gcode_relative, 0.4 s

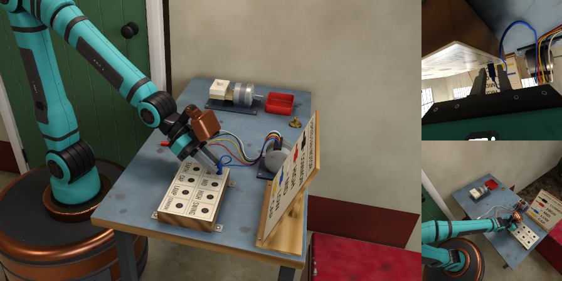R 662 -140 60, 83 -19 -52, 23 97 0, 24. Camera 870 -898 650, -24 80 -54, 95 30 2

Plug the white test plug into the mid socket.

G91 G1 X-12.9 Y5.1 Z18.0 A0.5 B2.1 C0.5 S23.7
